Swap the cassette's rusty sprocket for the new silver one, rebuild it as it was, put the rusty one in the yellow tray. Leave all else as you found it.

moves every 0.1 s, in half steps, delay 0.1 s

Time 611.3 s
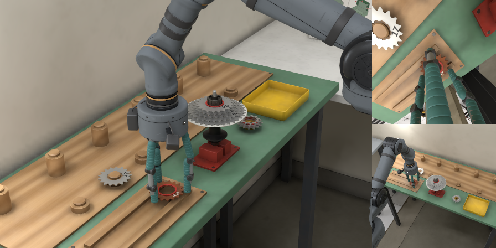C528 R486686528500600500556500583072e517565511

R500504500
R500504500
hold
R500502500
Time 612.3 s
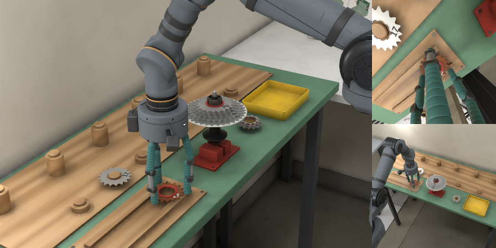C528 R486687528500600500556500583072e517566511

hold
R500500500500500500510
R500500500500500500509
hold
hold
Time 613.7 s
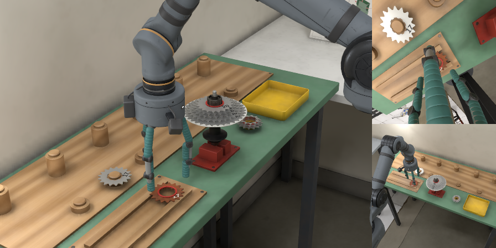C528 R482678530498600501538500592084e519561510

R431502534502470503504
R422506539504470502500
R420506540505470504500
R428506534503472505500
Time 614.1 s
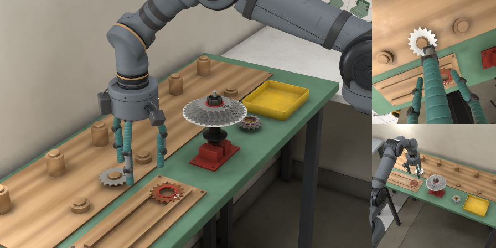C528 R466678537497600502516498599088e514575512

R443504531503478505500
R459502522502484503500
R473500514502490503500
R485500506
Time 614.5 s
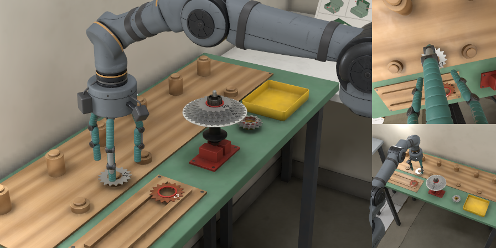C528 R457679542495600503503497600088e510589512

hold
hold
hold
R498508501
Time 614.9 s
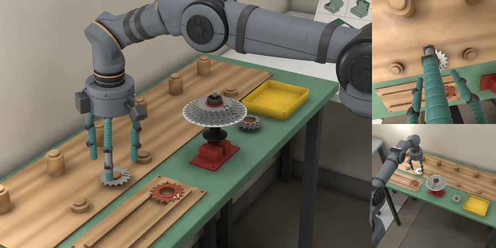C528 R457679542494600503503497600088e510589512

R500516503500500500496
R501526502
R502532503500500500495
R501528502
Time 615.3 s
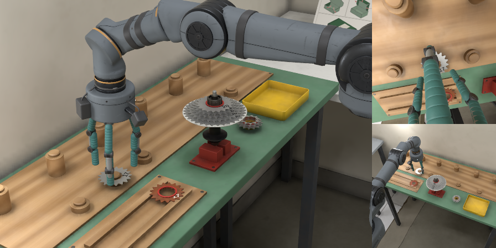C528 R457684543494600503503497600083e510594512

R501518502
R498508501501500502500
hold
R500500500
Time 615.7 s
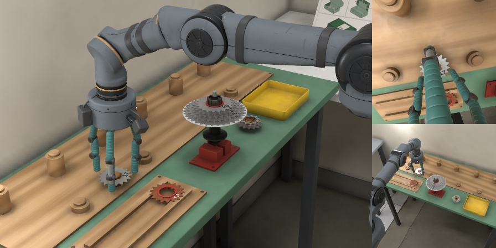C528 R457687543494600503503497600083e510595512

R500500500500500500485
R500500500
hold
hold
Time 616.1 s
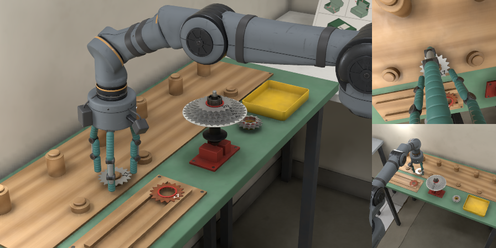C528 R457687543494600503503497600074e510595512

hold
hold
R500500500500500500494
hold
hold
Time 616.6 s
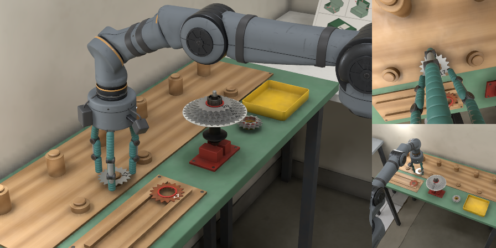C528 R457687543494600503503497600072e510595512

hold
hold
R500490500
R500478500
R500460500500502500500
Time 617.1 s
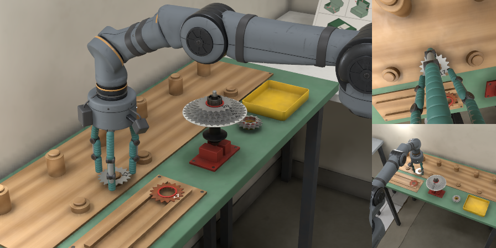C528 R457685543494600504503497600071e510593513

R502444499500504500500
R502424499500510500500
R504410499499518498500
R514402502499522498500
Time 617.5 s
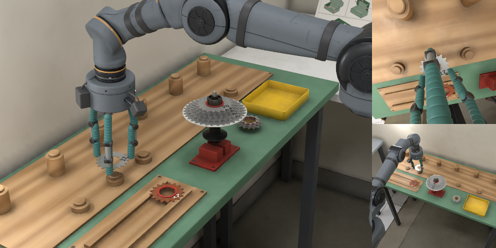C528 R457671543493600504509496600072e512581512

R523402508499524498500
R542410517499526498500
R559422524499528498500
R576442531499528498500
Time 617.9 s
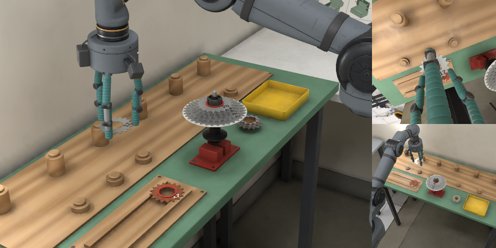C528 R463651546494600505527496596072e519564512

R587462536498530497500
R592480540498530497500
R593492541499526498500
R596498542500522500500
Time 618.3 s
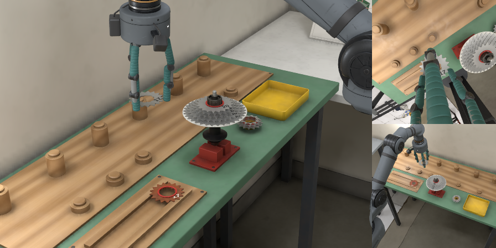C528 R479644553496600506545497589071e528554515

R596498542500520500500
R593500541499518498500
R588502540499518498500
R573504534499518498500
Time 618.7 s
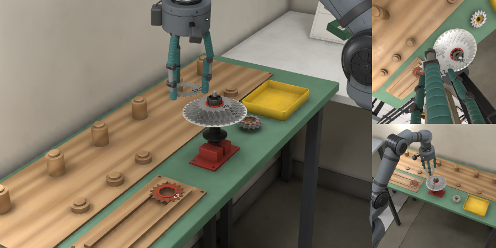C528 R500643562496600506559497581071e541546519

R557508525499518498500
R537522513500516500500
R521534509500512500500
R508532504502508499500
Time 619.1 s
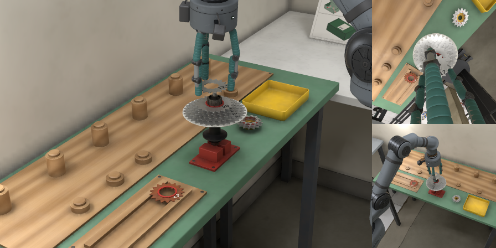C528 R513647568497600506570498572071e547544524

R502522503502506499500
R500510500
hold
hold
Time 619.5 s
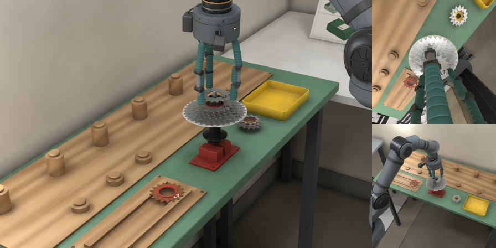C528 R514651569498600506572497569071e547546525

R500500500
R500502500
R500504500
R500504500
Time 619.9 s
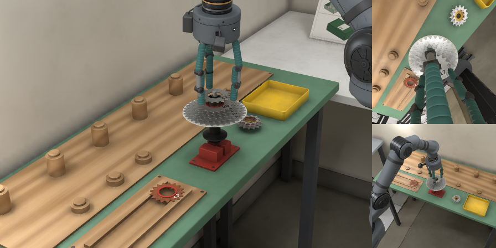C528 R514652569498600506572497569071e547546525

R500504500
hold
R500502500
R500504500
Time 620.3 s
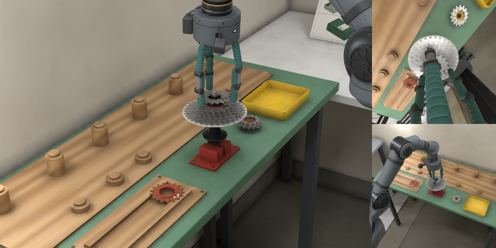C528 R514652569498600506572497569071e546546525

R500504500
R500504500
hold
R500502500
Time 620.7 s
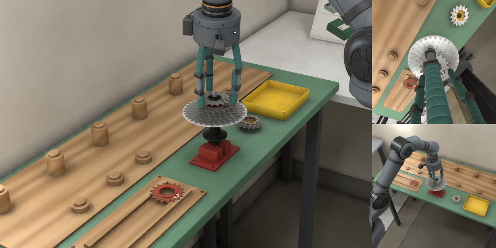C528 R514653569498600506572497569071e546546525

R500502500
R500504500
R500504500
hold
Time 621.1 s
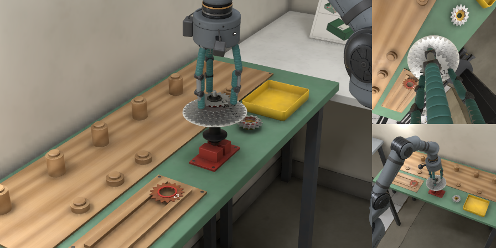C528 R514654569498600506572497569071e546547526

R500502500
R500504500
R500504500
R500502500
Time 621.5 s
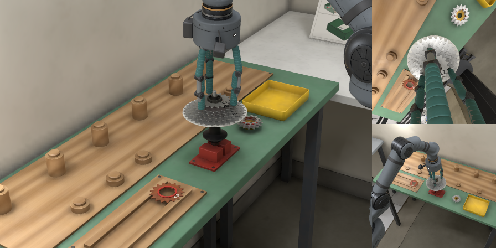C528 R514655569497600506572497569071e546547526

R500502500
hold
hold
hold
R500500500500500500510
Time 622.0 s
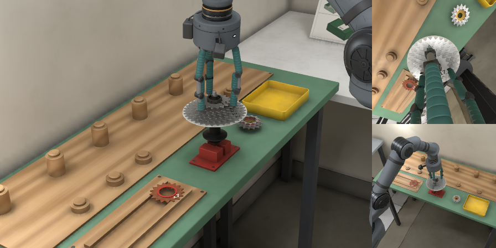C528 R514655569498600506572497569071e546547526

hold
hold
hold
hold
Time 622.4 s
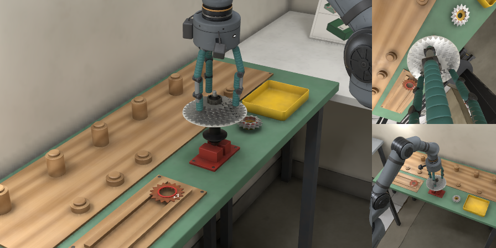C528 R514655569498600506572497569082e546547526

hold
R500492500
R500480500
R499464498
R495454493
R488460484500496500500
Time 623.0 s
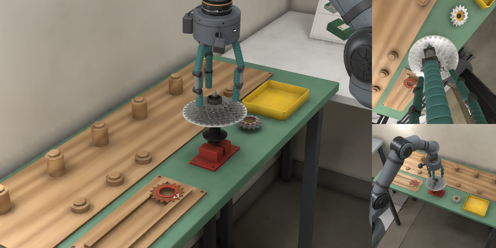C528 R514649569497600507572497569082e547544523

R478472469499492498496
R467486450499488498500
R455498434499484498492
R447500425498480497500
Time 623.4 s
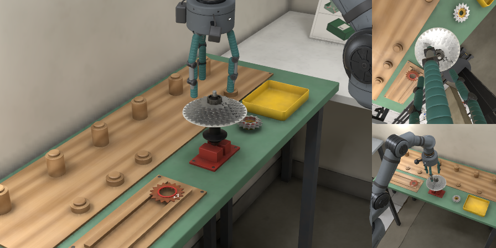C528 R508644560497600506567497574076e544541516

R442502419498476497496
R444510417498474497500
R445522419496472498495
R448540427497470500500
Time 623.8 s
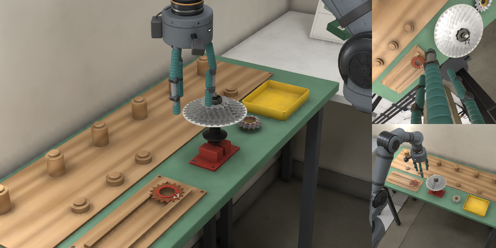C528 R496646542499600504552497585069e536541508

R455558437497468500494
R466576453497468500500
R476588466497470500495
R487592482497474500500
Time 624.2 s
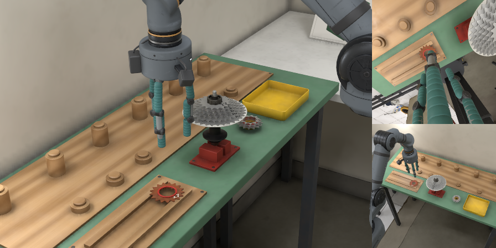C528 R487660530500600502530498595059e525549505

R494590492497476500500
R499578498498480501500
R501560502500486503500
R500540503500490503500
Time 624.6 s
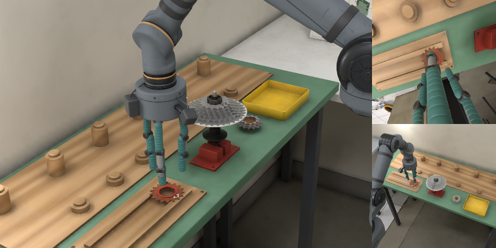C528 R486677527501600500515500599057e520558508

R500524503500494500497
R501510502500498500500
R500502500
hold
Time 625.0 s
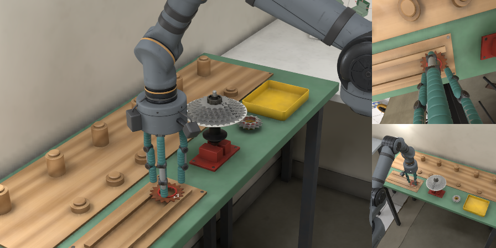C528 R486683528500600500510500600054e518562510

hold
hold
hold
R500502500
R500506500
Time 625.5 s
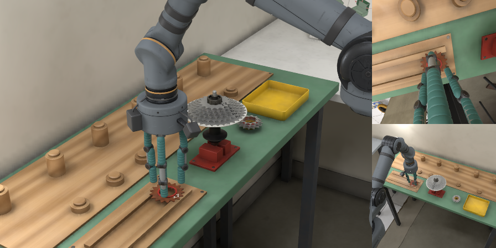C528 R486683528500600500510500600054e518562510

R500508500
R502508499
R502508499
R502508499
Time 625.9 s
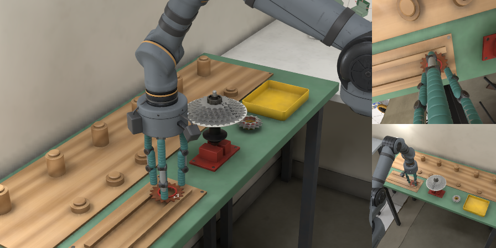C528 R486685527500600500510500600054e517564510

R500508500
R498506501
R498504501
R500504500
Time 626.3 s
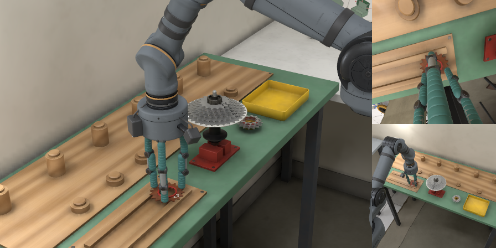C528 R486686528500600500510500600054e517565510

R500504500
R500504500
R500504500
R500500500
hold
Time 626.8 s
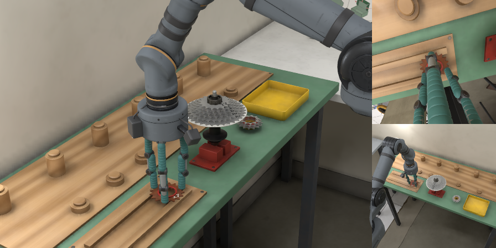C528 R486686528500600500510500600054e517565510

hold
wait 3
R500502500
R500502500500500500484
hold
